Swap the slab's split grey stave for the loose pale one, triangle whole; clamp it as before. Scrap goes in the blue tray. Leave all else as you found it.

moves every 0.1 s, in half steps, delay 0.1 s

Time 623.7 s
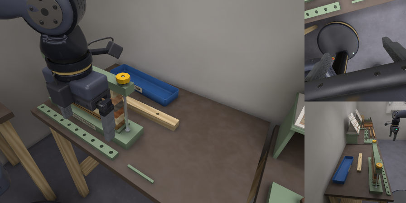C539 R466577322499600500586501449110e386491317

hold
B502497499
B506489497
B513477495
B519466493
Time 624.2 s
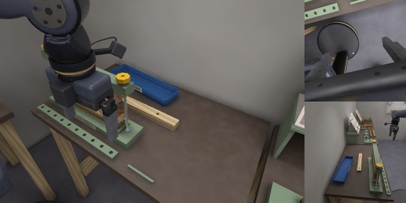C539 R469576322500600500586500448110e389491317

B524458491
B527452490
B529446488
B530444488
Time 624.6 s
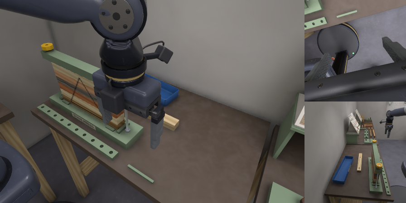C539 R495576317500600500584501446110e416491314

B530446488
B528450489
B525455490
B522461491
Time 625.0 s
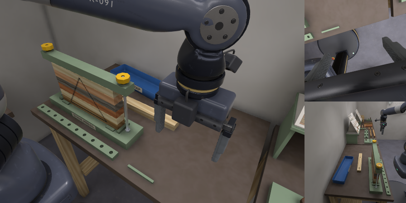C539 R519577312499600501582501443110e436491312

B517471493
B510483496
B503493499
hold
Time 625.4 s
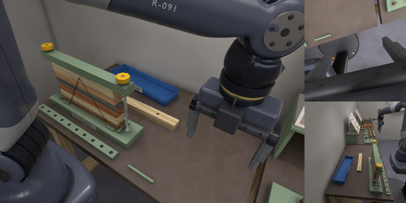C539 R532577309499600501581501442110e452491310

hold
R500500500
hold
hold
R492480507500524500500
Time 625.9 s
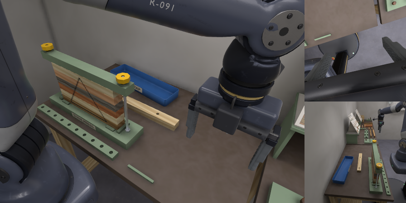C539 R531577309499600501581501442110e452491310

R484462518498550499460
R462466544498572499460
R443480570501586498460
R432484581501594498461
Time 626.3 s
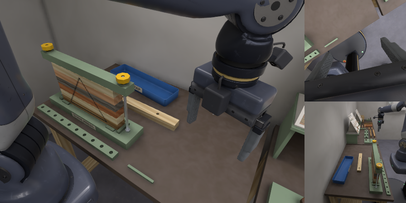C539 R525571316500600500550500414095e443489312

R428486586502598501500
R428488586502598501500
R428488586503598500500
R427486588503598500500
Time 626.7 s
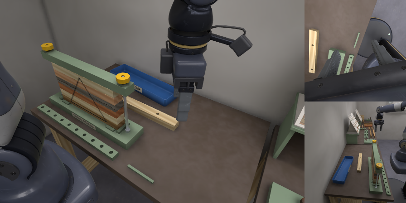C539 R510568334500600499480499402060e430488311

R428486586502598501500
R432488584502596501500
R433488582503594500500
R429488584503594500500
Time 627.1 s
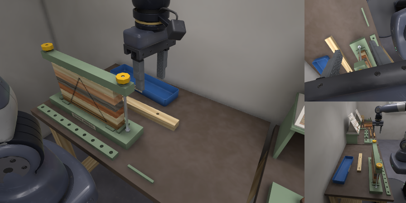C539 R495565353500600499420500440060e426488307

R429488584504594501500
R434488581504592501500
R445490566502576501500
R461492548502554501500
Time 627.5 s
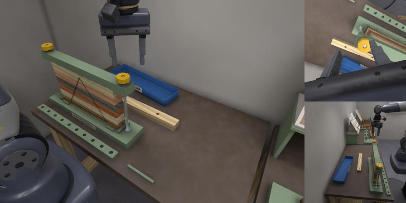C539 R480562370501600500400501505060e427488307

R480496527502530501500
R493498510502510501500
hold
hold
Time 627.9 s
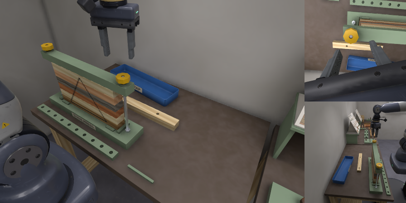C539 R476562375500600500403500523060e428488307

hold
R501500498
hold
R502500497
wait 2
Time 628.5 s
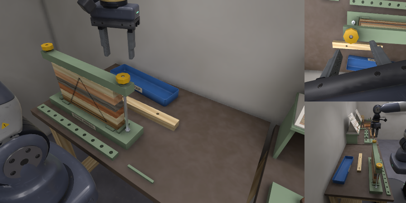C539 R476562375500600500403500523060e428488307

hold
R506522489500498500500
R510546480500496500500
R508560483500496500500
R504562491
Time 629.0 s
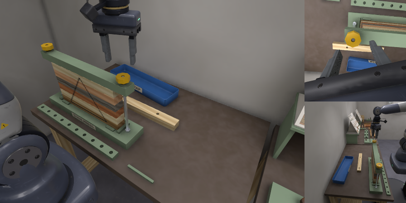C539 R477567372500600500402500522060e428488307

R502554497500498500500
R501544498
R500524500
hold
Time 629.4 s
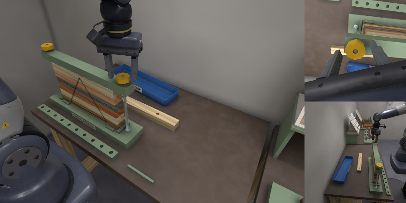C539 R478580371500600500402500520060e430488311

hold
R501498498500500500460
R501498498500500500460
R501500498500500500460
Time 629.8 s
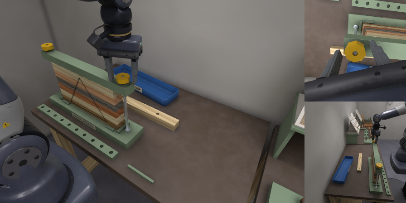C539 R478580372500600500402500520053e430488310

R498500499500500500460
R498500499500500500460
hold
hold
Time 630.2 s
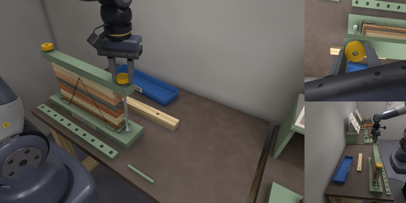C539 R478580371500600500402500520038e430488310

hold
R501500498500452500500
R501500498500406500500
R501500498500388500500
R500500500498384499500
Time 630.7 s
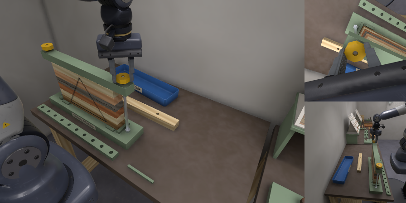C539 R478580372500600500403500477038e430488310

R500500500498384499500
R500500500498386499500
R498500499498388499500
R500500497498386499500
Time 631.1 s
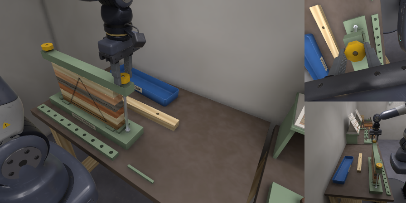C539 R478580372500600501465500406038e430488310

R500500497498388499500
R500500497498388499500
R500500497498386499500
R500500497500386497500
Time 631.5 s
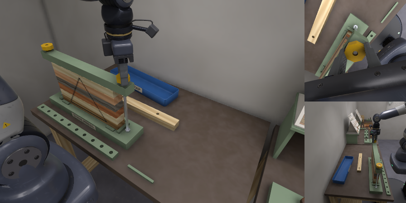C539 R478580372499600501547501412038e430488311

R500500497500386497500
R500500497500386497500
R500500497500388497500
R500500497500386497500
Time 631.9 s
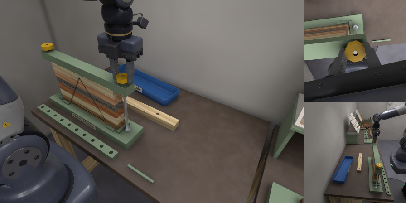C539 R478579372499600500595501468038e430488311

R500500497500386497500
R500500497500386497500
R500500497500386497500
R501500498500386497500
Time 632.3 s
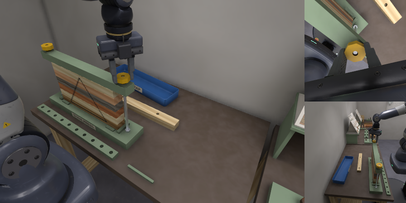C539 R478579372499600500581501559038e430488311

R501500498500386497500
R501500498501386498500
R501500498501386498500
R501500498501388498500
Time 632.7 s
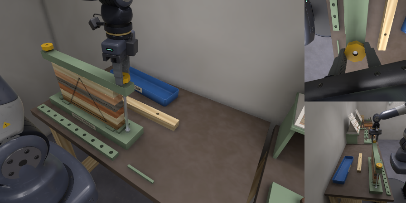C539 R478579372499600500518501598038e430488311

R501500498501386498500
R501500498501392498500
R501500498501434498500
hold
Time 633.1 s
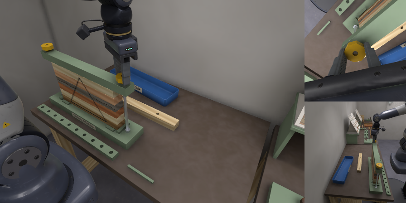C539 R478579372500600500443500582038e430488311

hold
hold
R501500498501500498510
hold
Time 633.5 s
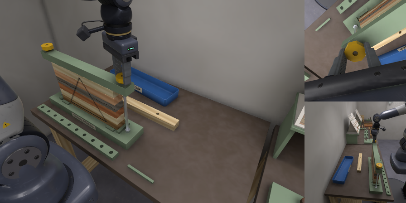C539 R478579371500600500440500580042e430488310

hold
R500500500500500500500
R500500500500526500500
R501500498500574500500
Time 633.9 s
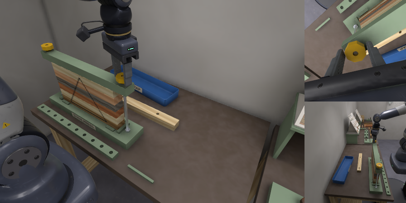C539 R478579371500600500442500581048e430488310

R501498498502608501500
R500498500502618501500
R500500500500616500500
R500500500500620500500
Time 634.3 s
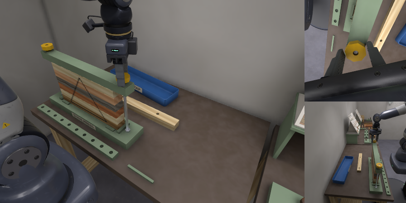C539 R478579371500600500516500599048e430488310

R501500498500618500500
R501500498502616501500
R500500500502616501500
R500500500500618500500
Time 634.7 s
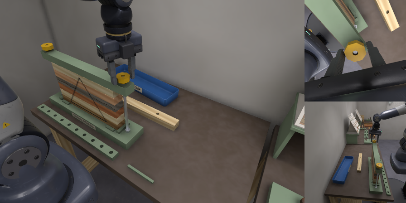C539 R478579371500600500592500540048e430488310

R501500498500618500500
R501500498500616500500
R500498500500616500500
R500498500501618498500
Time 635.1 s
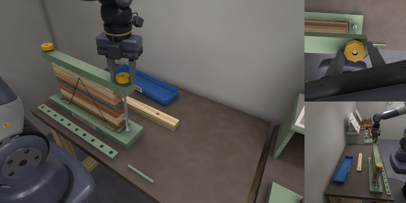C539 R478579371500600500593500464048e430488311

R501500498503618500500
R501500498502620501500
R500500500502618501500
R500500500500618500500
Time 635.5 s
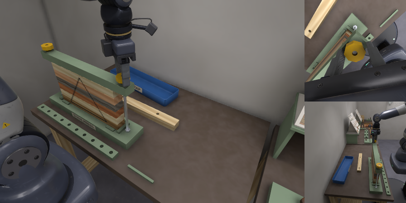C539 R478579372500600500520500402048e430488310

R500500497500618500500
R501500498502620501500
R500498500503620500500
R500498500501618498500
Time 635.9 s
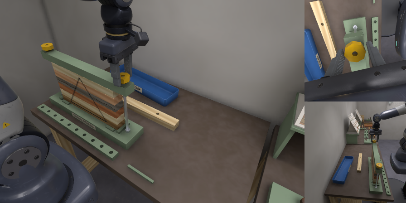C539 R478579371500600500445500416048e430488310

R500500500500616500500
R501500498502616501500
R501500498502600501500
R500500500500570500500
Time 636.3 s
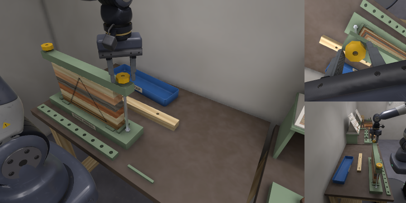C539 R478579371500600500401500488048e430488310

R500500500500540500460
R501500498500514500460
R501500498500502500460
R501500498500500500490
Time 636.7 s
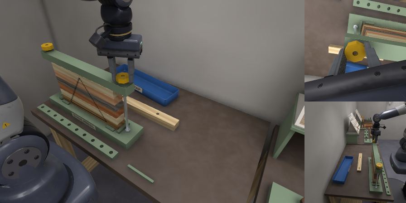C539 R478579372500600500401500514038e430488310

R501500498500474500490
R501500498500430500490
R501500498498400499500
R500500500498390499500
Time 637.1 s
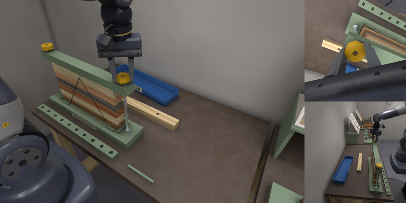C539 R478579372500600500402500480038e430488310

R500500500498388499500
R501500498498388499500
R501500498498388499500
R500500497498388499500
